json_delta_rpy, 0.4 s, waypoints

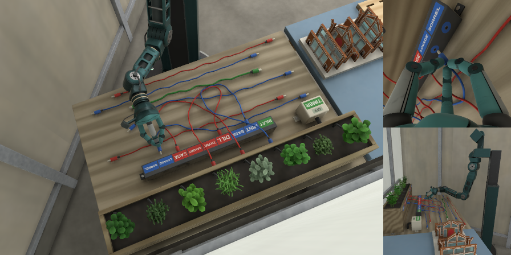R 609 5 48, 67 33 -67, -60 -29 -75, 7, tips 0 -15 152, 8 5 152, -9 5 152. Base. Camera 938 197 1057, -36 -6 -93, -6 100 -4

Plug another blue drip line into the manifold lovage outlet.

{"arm": {"position": {"x": 2.4, "y": 6.0, "z": -2.9}, "rotation": {"roll": -0.6, "pitch": 2.0, "yaw": 2.3}, "grip": 0.00, "thumb": {"thumb_x": 0.0, "thumb_y": -0.1, "thumb_z": 0.0}, "index": {"index_x": -11.7, "index_y": -6.8, "index_z": -6.7}, "middle": {"middle_x": 12.8, "middle_y": -5.9, "middle_z": -7.1}}, "base": {"forward": 0.1, "left": 0.0, "turn_left": 0.0}}
